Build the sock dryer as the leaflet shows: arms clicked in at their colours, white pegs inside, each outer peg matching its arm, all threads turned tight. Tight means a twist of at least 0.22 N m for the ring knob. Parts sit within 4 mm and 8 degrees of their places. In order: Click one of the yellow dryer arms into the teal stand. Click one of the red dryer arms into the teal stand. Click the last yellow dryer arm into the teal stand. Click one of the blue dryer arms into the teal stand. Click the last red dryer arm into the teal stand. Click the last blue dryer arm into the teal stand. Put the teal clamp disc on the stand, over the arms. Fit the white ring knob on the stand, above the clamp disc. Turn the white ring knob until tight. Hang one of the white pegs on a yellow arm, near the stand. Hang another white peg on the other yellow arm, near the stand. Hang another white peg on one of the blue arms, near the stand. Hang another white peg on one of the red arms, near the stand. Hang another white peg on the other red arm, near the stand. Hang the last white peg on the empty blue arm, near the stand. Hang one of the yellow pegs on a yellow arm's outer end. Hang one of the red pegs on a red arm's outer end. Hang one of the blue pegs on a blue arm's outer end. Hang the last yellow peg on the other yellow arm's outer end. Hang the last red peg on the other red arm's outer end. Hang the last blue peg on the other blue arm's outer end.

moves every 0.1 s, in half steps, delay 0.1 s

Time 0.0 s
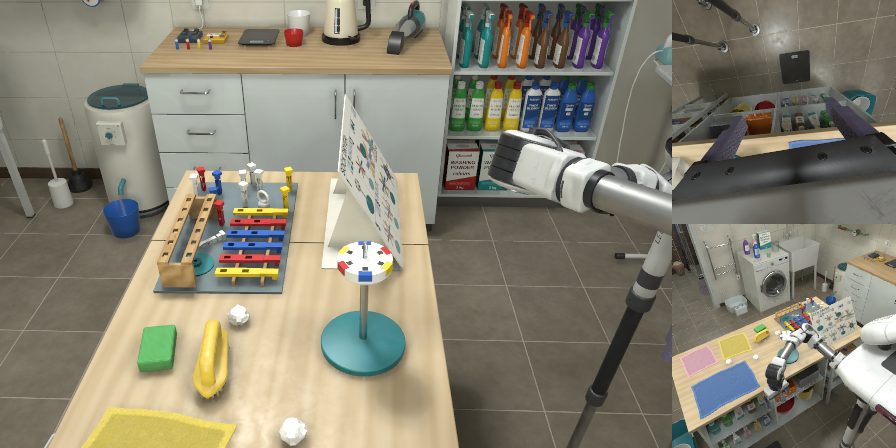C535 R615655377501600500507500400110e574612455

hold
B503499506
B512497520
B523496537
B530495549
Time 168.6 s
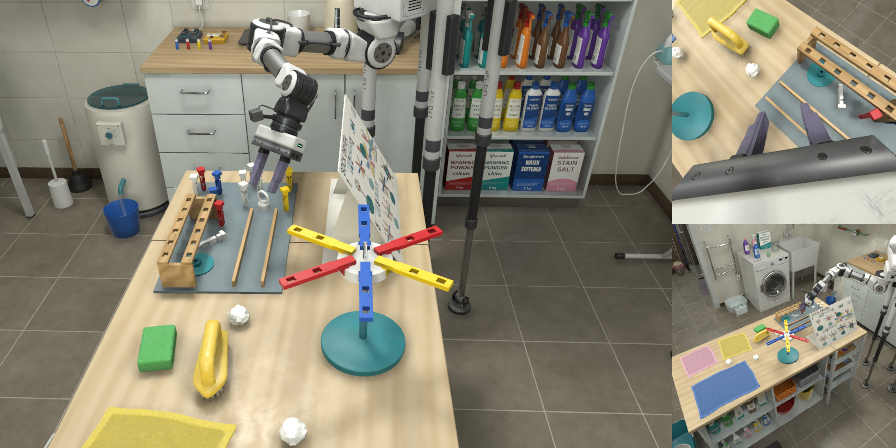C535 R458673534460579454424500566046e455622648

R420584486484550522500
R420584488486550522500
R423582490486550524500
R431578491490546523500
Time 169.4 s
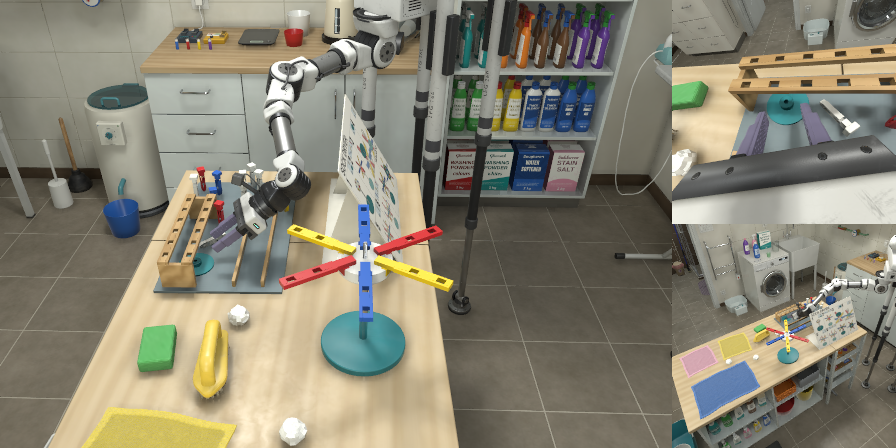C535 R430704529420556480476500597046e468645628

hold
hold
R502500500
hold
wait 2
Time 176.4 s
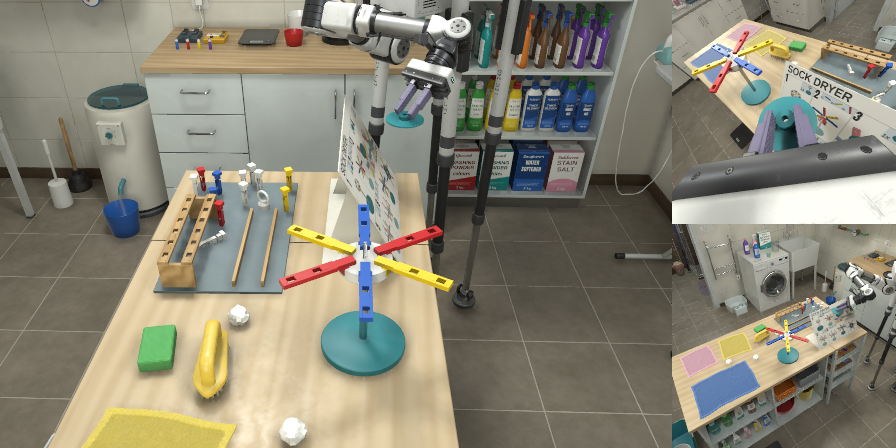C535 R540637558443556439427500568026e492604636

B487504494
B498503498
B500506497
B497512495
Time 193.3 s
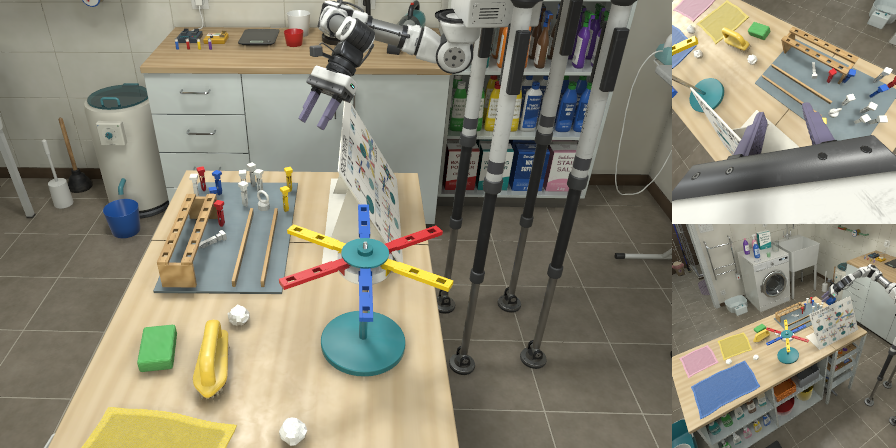C535 R486650571457573447422499563050e502622690

R479540512521432490500
R478544516521432494500e490548485
R476546517522430498500e493540473
R474550519524430499500e493532454
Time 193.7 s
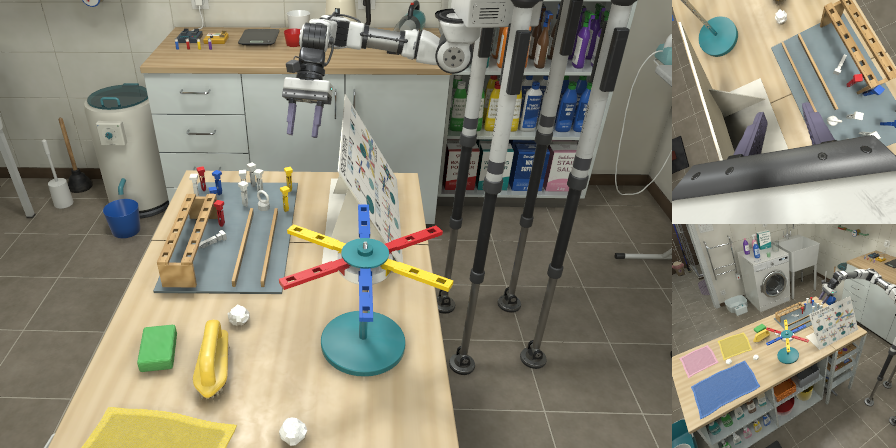C535 R481659574490583446402500518050e500633692

R470552521525430503500e494520446
R466554522523430506500e498510446
R464558524523432510500
R462558524521432512500
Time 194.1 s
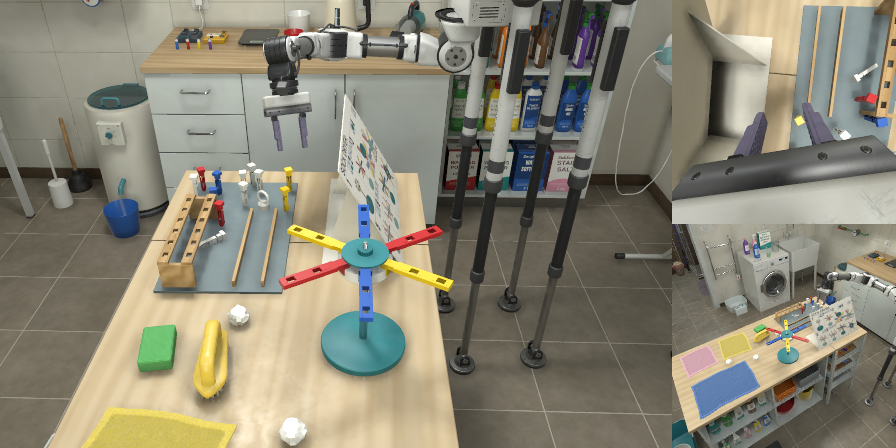C535 R474670578514592462406500466050e499638682

R460556524520432514500
R458556525518432516500
R456556523516430520500
R454558521513430523500
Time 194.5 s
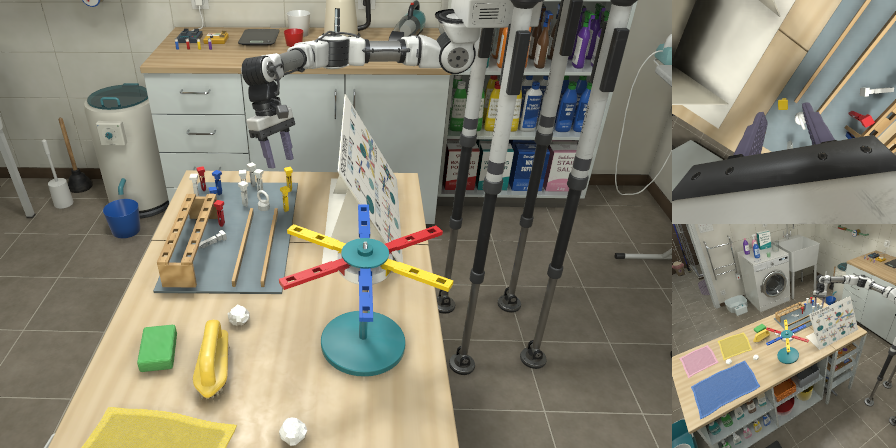C535 R466683583518597485435500424050e500639670

R454556521511432523500
R456556519506432521500
R460556516504438520500
R473546511501462514500
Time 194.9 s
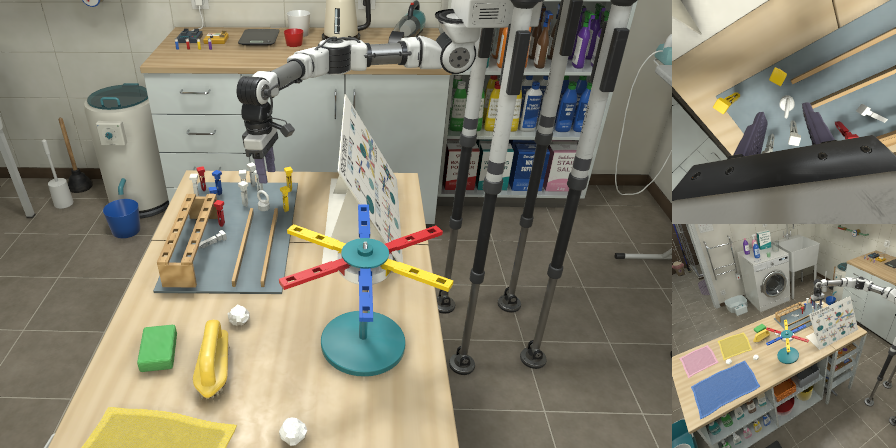C535 R456695588506600498481500402050e501641665

R488532503
R498518500500498502500
hold
hold
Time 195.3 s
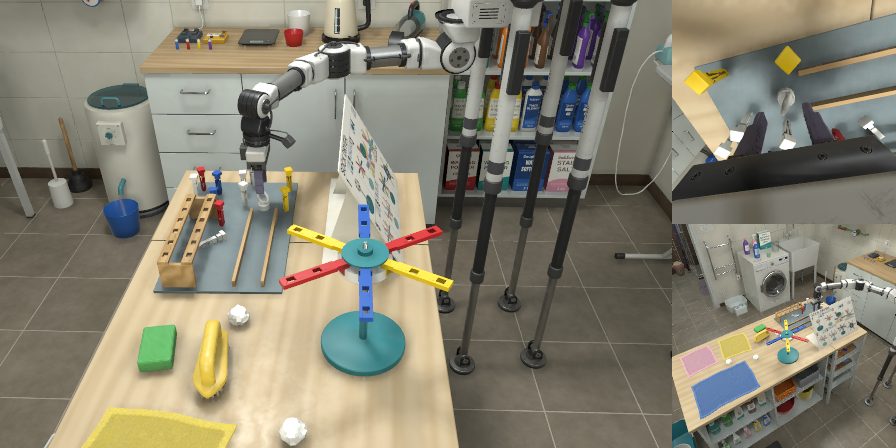C535 R452703589500600500498500400050e501644666

hold
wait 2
R500498500
hold
hold
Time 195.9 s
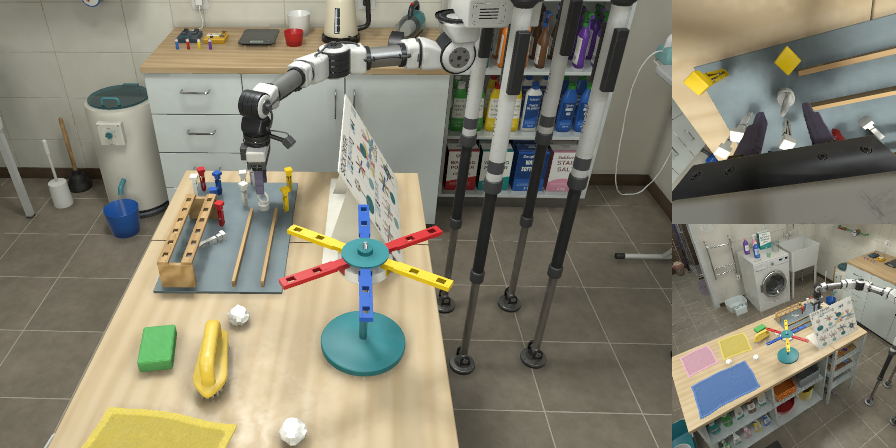C535 R452703589500600500498500400050e501644666

hold
R500514496
R501528494
R504536496
R502538498
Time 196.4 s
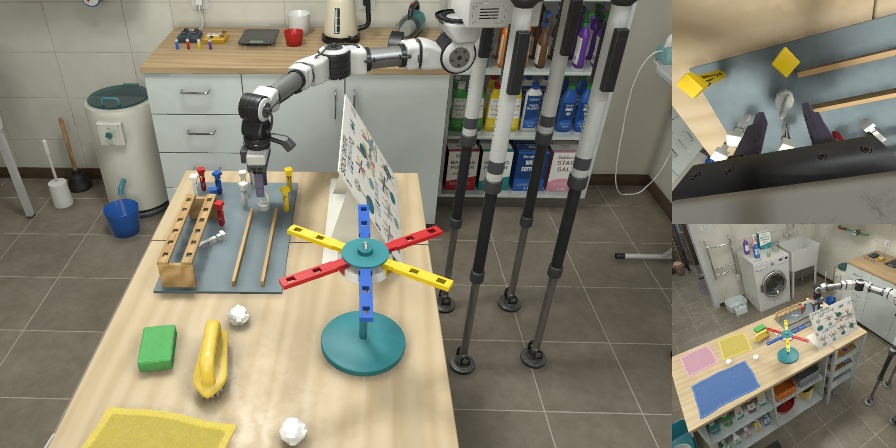C535 R452706588500600500498500400050e501645665

R500540498
R500538500
R500532500
R500528500500500500460
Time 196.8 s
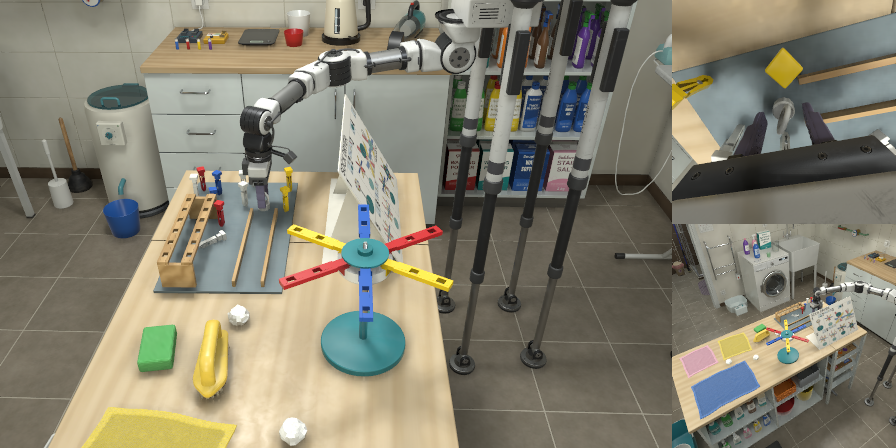C535 R453714588500600500498500400050e501649664

R500516500500498500460
R500504500500498500460
R500500500500500500460
R500500500500500500468
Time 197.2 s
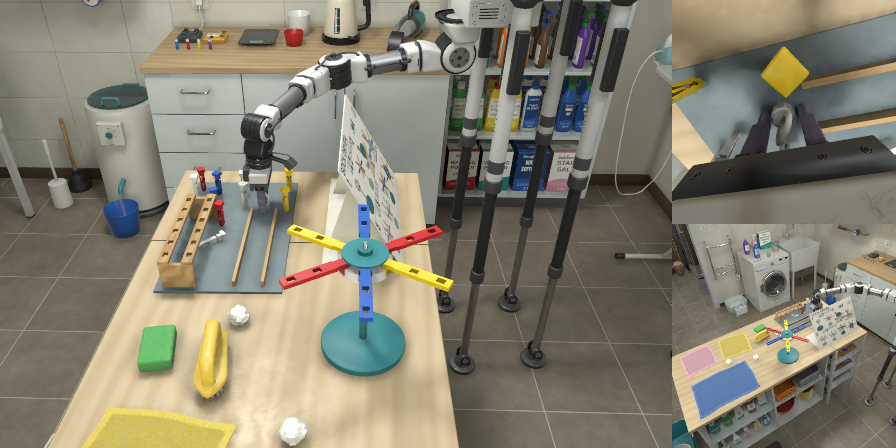C535 R453718588500600500499500400032e501651664

hold
R500498500
R500486500
R500468500
R500440500
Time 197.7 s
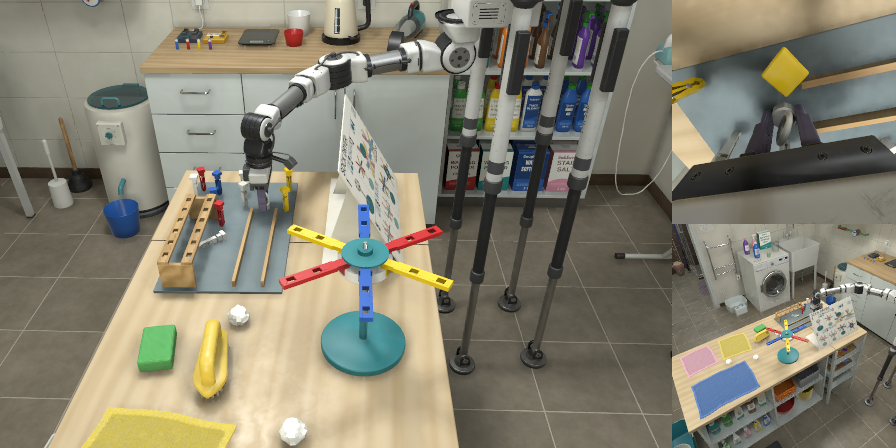C535 R453717588500600500499500400031e501651664

R502416500
R506398499
R512390499
R528392495500496500500
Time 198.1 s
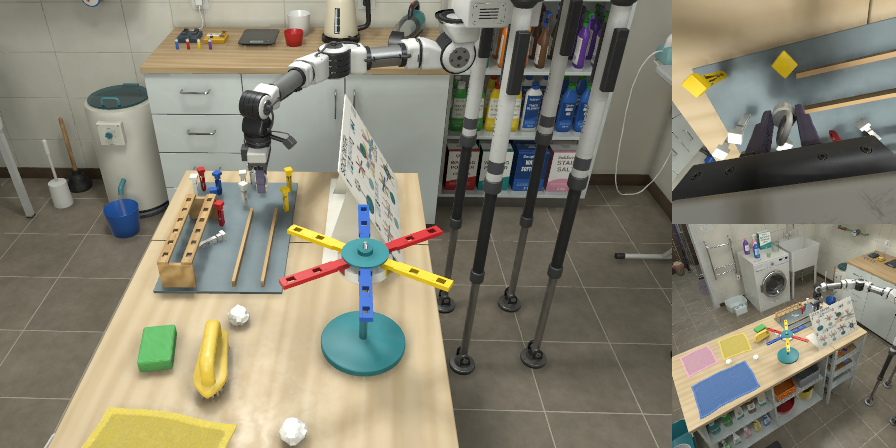C535 R453700588500600500499500400031e501642665

R543398491500488500500
R563408487500482500500
R577418484502478498500
R585426483502476498500e505470506
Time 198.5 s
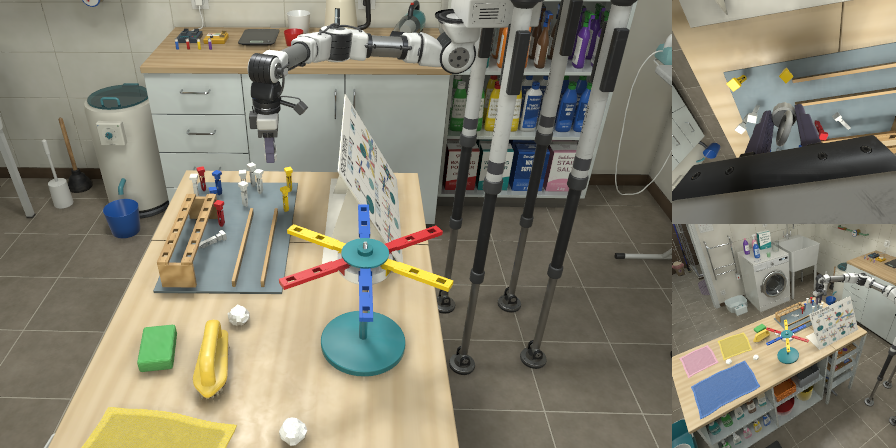C535 R462678586499600499507499400031e501631668

R588430480500474500500e504470502
R589432482500474500500e513444505
R591432482500476498500
R591432482500476498500
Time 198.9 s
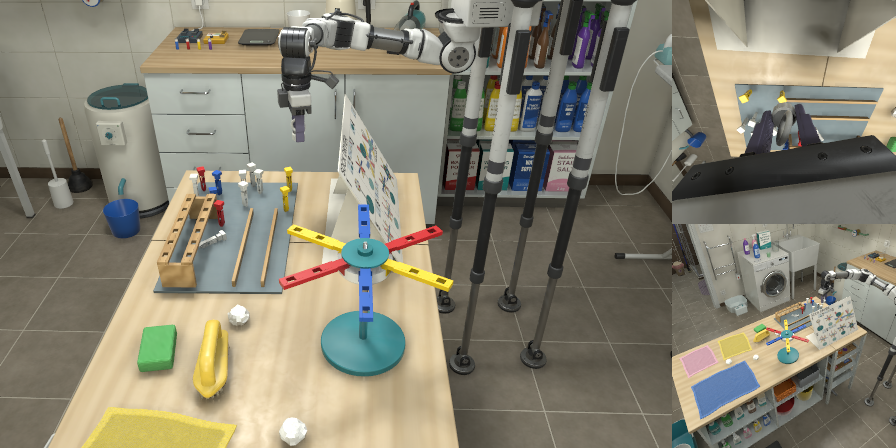C535 R481662582499600500525500403031e503621669

R588432480500476498500
R583436483500478498500
R575444484500480500500
R553460488502486500500
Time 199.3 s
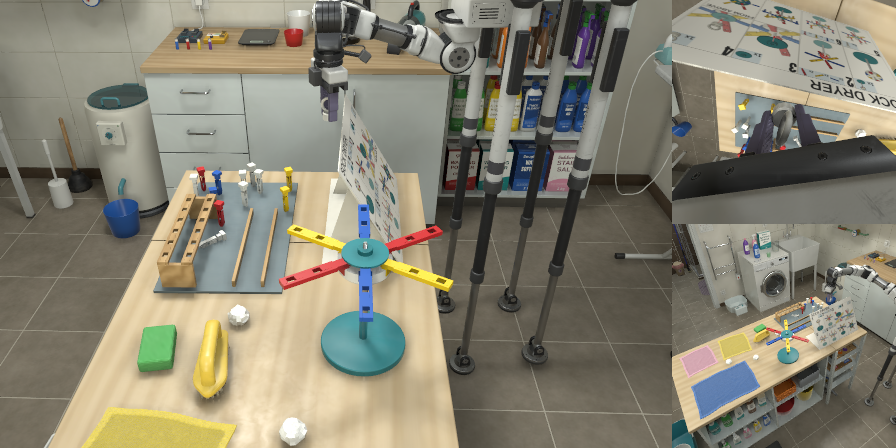C535 R500647579500600499542499409031e506613666

R533476492502492500500
R514492497500496498500
R504498500
hold
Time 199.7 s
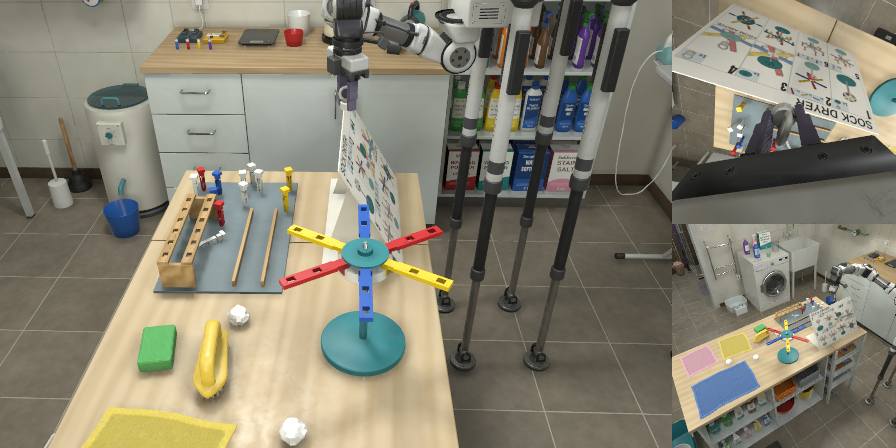C535 R508641577500600500549500413031e508610663

hold
hold
B498505500
B494512500
B489520500
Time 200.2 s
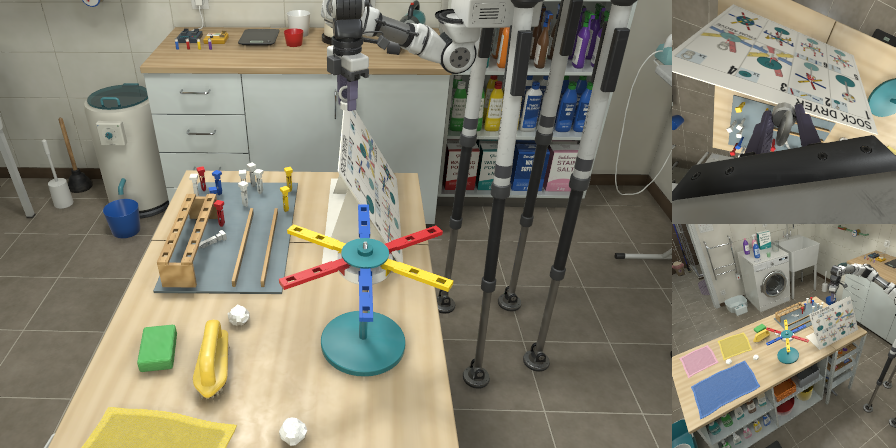C535 R508641577501600500549499413031e508610663

B485527500
B483533500
B482537500
B481538500
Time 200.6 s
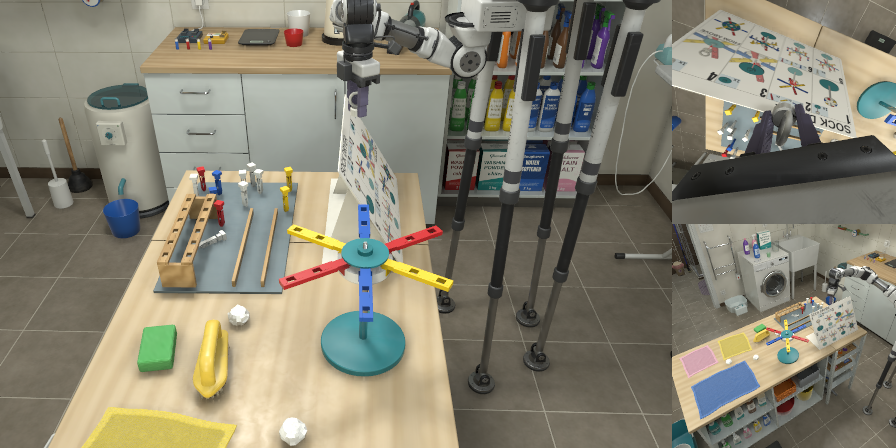C535 R515641566500600500549499413031e514610652

B481536500
B483532500
B486528500
B489522500
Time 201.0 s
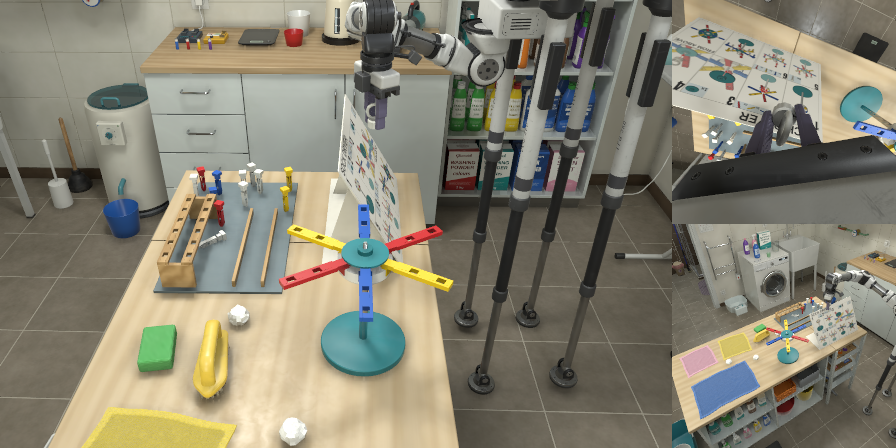C535 R523641552500600500549500413031e523610637

B493514500
hold
B500503500
B501507500
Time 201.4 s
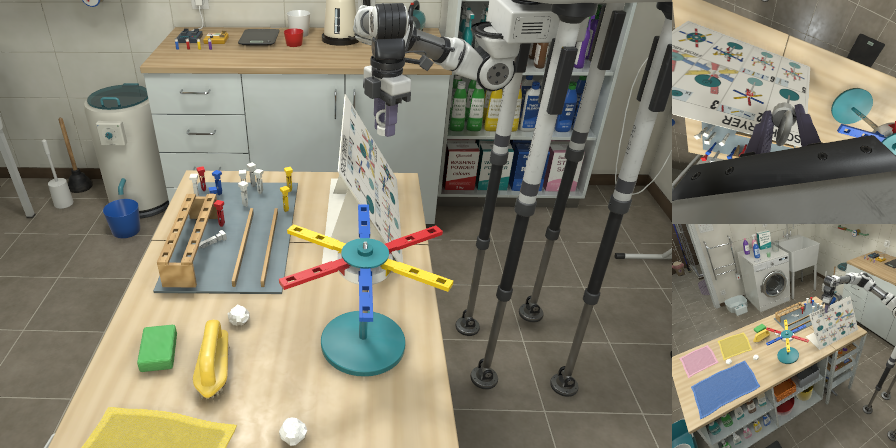C535 R528641543500600500549500413031e527610630

B502514500
B502521500
B502527501
B503531501
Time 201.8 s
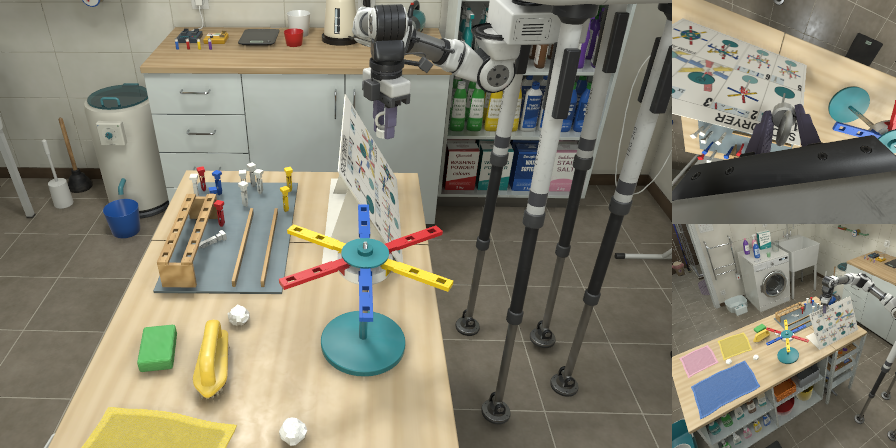C535 R527641539500600500549500413031e526610625

B503534500
B503537500
B504539500
B505541500
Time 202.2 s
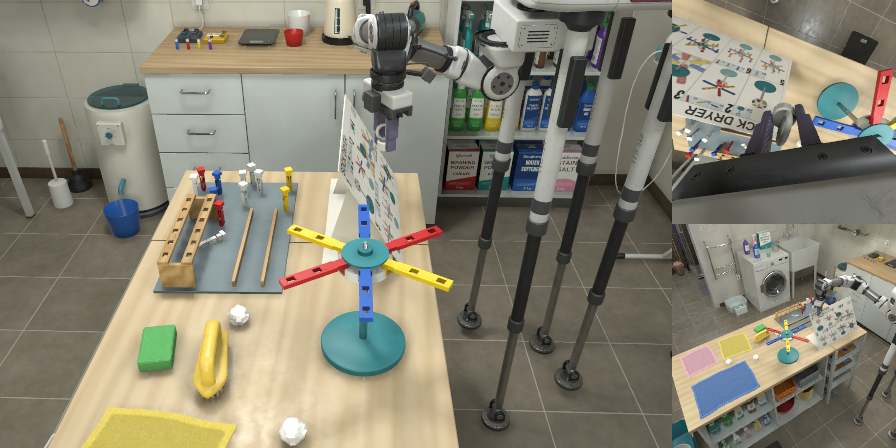C535 R526641524500600500549500413031e526610610

B504542500
B504541501
B504540501
B504538500
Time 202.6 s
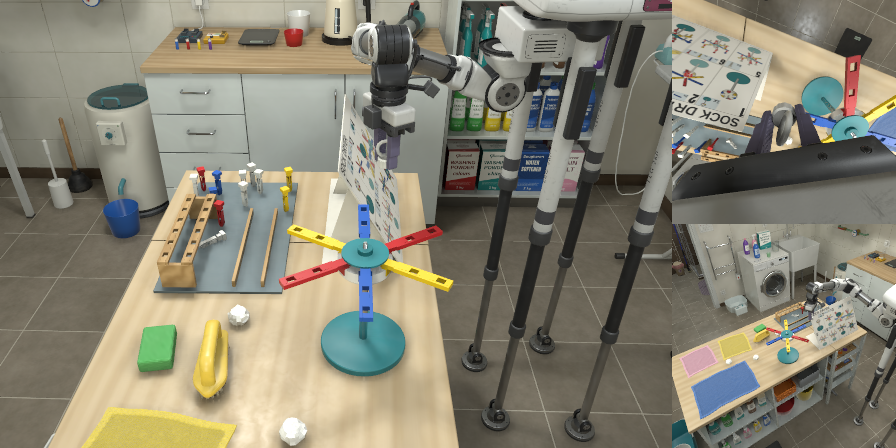C535 R526641505500600500549500413031e525610592

B503535500
B503530500
B503526500
B502522500
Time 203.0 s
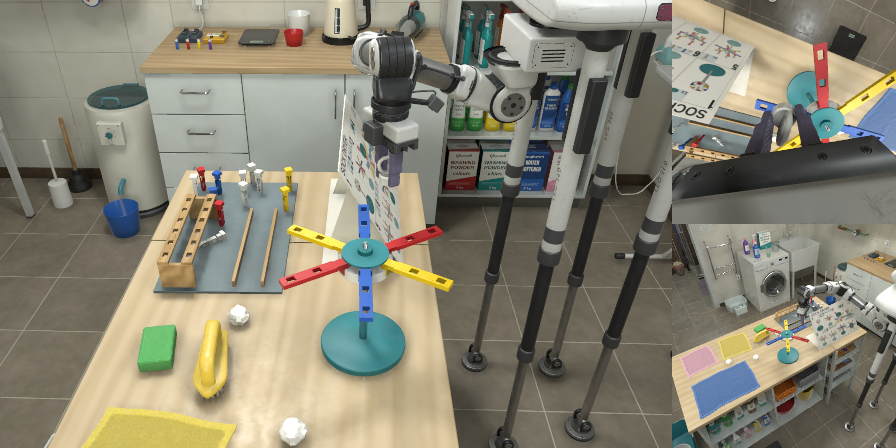C535 R525641490500600500549500413031e524610576

B501516501
B501510501
B501505500
B503506499
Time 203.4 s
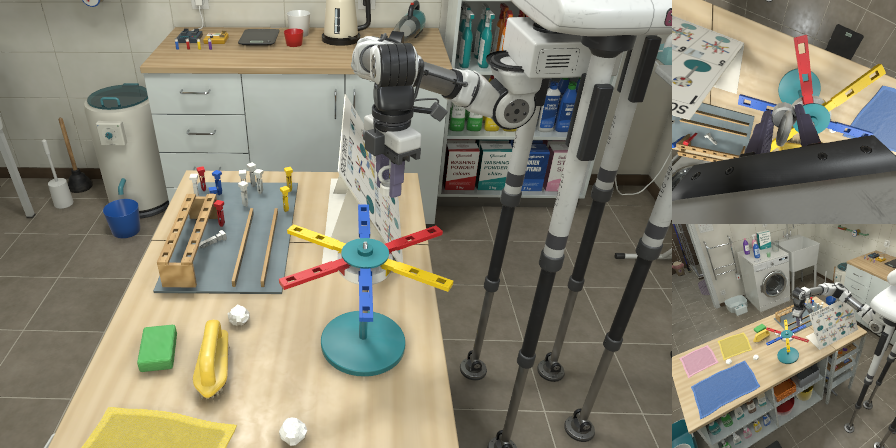C535 R525641482500600500549500413031e524610569

B508513500
B514522500
B519530500
B520533500
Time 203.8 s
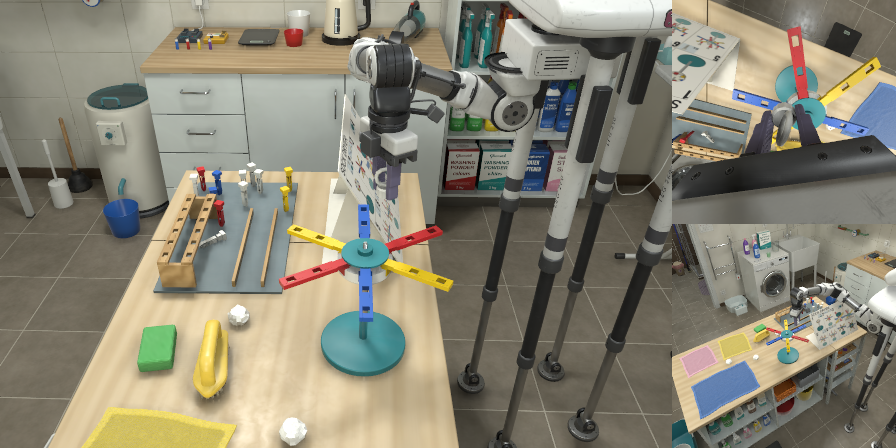C535 R522641477500600499549499413031e521610564

B519531500
B515525500
B510516500
hold
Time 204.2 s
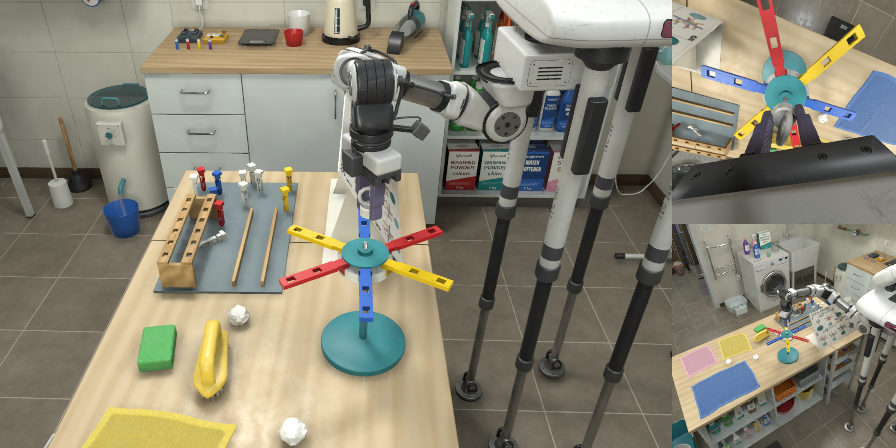C535 R514641463501600500549500413031e513610550

hold
hold
hold
hold
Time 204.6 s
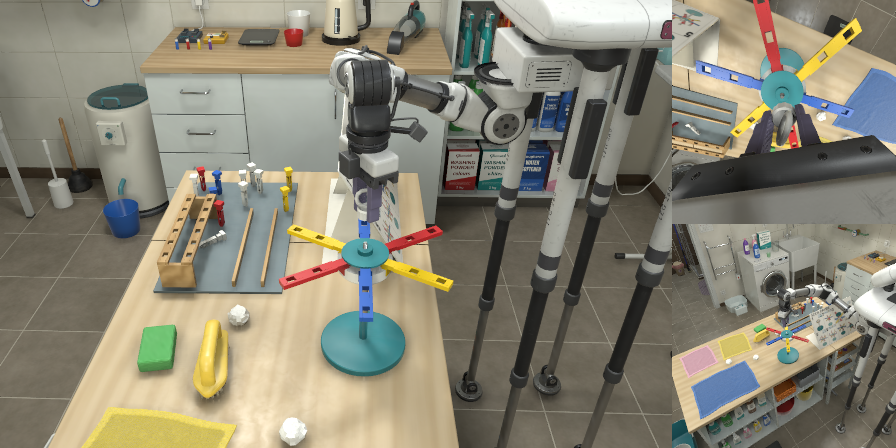C535 R514641462500600500549499413031e512610549

hold
hold
R500508502
R500522502
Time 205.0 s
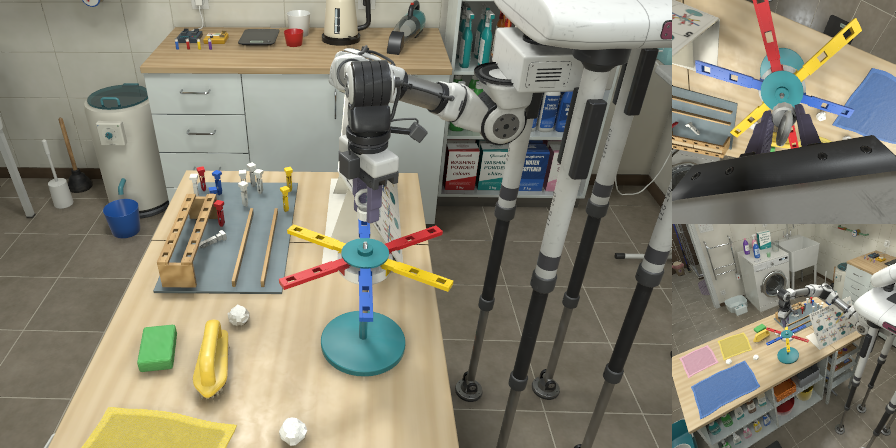C535 R514641462500600500549500413031e513610548

R498540504
R498552504
R500546504
R502530504
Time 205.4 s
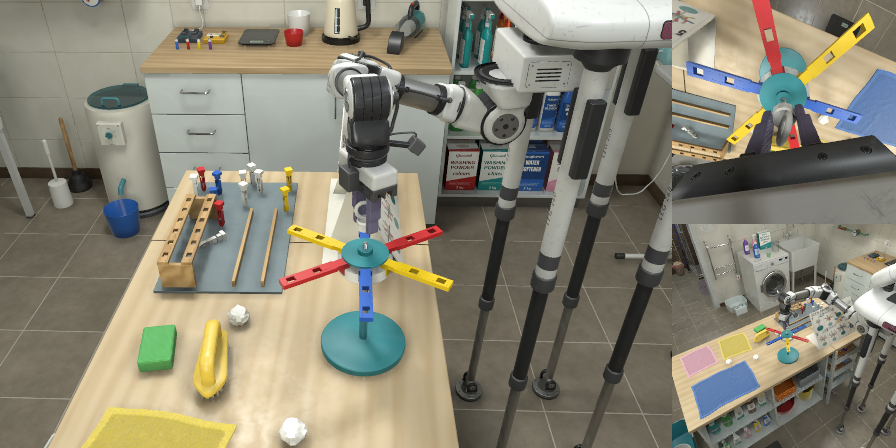C535 R513649463500600500549500413031e511613550

R500514502
hold
hold
hold
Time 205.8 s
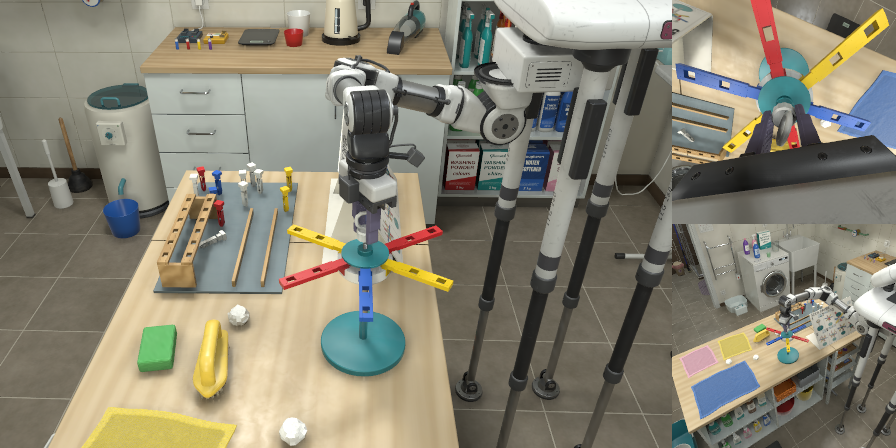C535 R514653463501600500549500413031e510615551

R500506500
R500512500
R500514500
R500514498
R500514498
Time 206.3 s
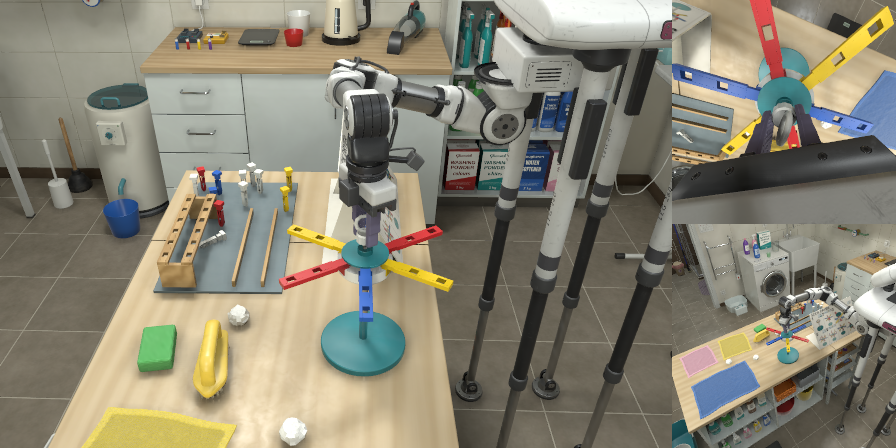C535 R514655463500600500549500413031e509616552

R500512500
R500508500
hold
hold
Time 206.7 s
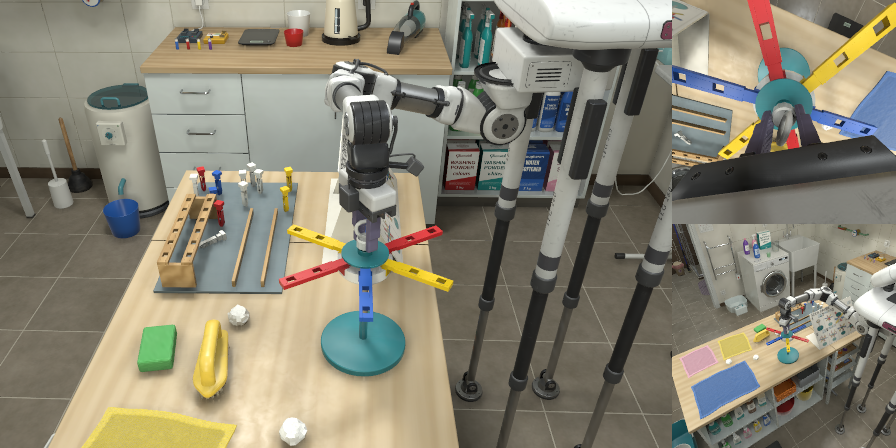C535 R514657463501600500549500413031e509618552

R498502500500528502500
R498502500500558502500
R498502500500584500500
R498502500500604500500
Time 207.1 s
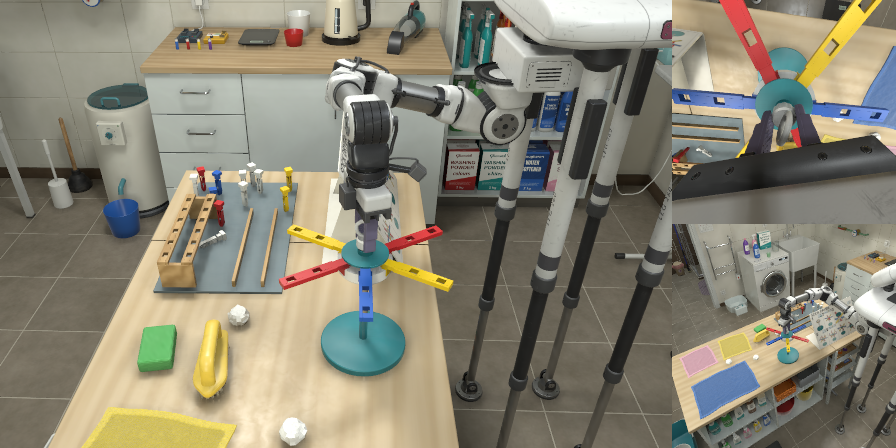C535 R514657463500600500522500402031e509616552

R500502500500614502500
R500502500500616500500
R500502502498616500500
R500502502498616502500e505486506
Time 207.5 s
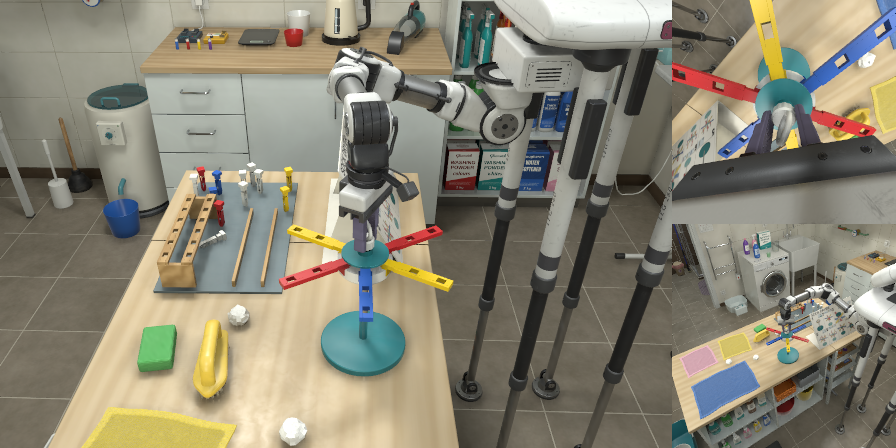C535 R514657463500600500441500419031e511611553

R500502502500614500500e500498502
R500502502500614500500
R500502502500616502500e500502500
R500502502500616502500
